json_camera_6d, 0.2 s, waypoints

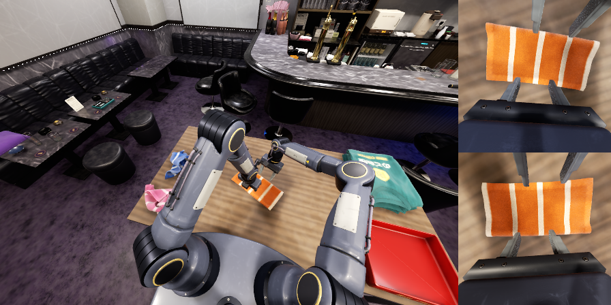R 210 129 872, -16 75 64, -76 -51 40, 58. L 116 181 830, 17 49 85, 76 48 -43, 59. Base. Camera 820, 0 -64 -76
{"right": {"position": [0.210, 0.129, 0.872], "rotation": [-0.626, 0.424, -0.654, -0.763, -0.510, 0.399], "gripper": 0.058}, "left": {"position": [0.116, 0.181, 0.830], "rotation": [0.623, -0.726, 0.293, 0.764, 0.481, -0.430], "gripper": 0.059}, "base": [0.000, 0.000, 0.000]}

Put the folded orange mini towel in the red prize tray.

{"right": {"position": [0.200, 0.128, 0.884], "rotation": [-0.670, 0.385, -0.635, -0.723, -0.533, 0.439], "gripper": 0.058}, "left": {"position": [0.124, 0.186, 0.834], "rotation": [0.668, -0.693, 0.270, 0.725, 0.524, -0.447], "gripper": 0.059}, "base": [0.000, 0.000, 0.000]}
